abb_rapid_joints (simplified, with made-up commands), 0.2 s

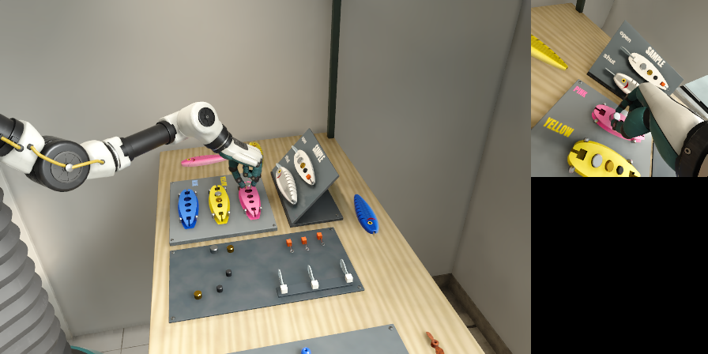R joints 30 11 58 -17 -61 47, 581 -398 46, 0 0 -100, 70 -71 0, 5, tips 15 33 124, 15 61 125, 7 44 65, -10 42 58, -22 41 52. Torso joints 430. Base. Camera -148 -978 646, 69 49 -53, 56 -83 -4
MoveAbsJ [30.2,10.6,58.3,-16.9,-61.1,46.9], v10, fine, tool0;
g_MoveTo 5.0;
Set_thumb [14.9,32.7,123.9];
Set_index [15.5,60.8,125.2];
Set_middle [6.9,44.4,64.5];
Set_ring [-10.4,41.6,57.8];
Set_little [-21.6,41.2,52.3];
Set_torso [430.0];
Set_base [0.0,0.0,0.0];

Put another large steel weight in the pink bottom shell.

MoveAbsJ [30.5,10.3,56.2,-17.9,-59.5,47.6], v50, fine, tool0;
g_MoveTo 0.0;
Set_thumb [15.2,40.2,122.1];
Set_index [16.3,54.6,123.3];
Set_middle [6.8,44.4,64.4];
Set_ring [-10.6,41.8,57.6];
Set_little [-21.2,40.7,52.7];
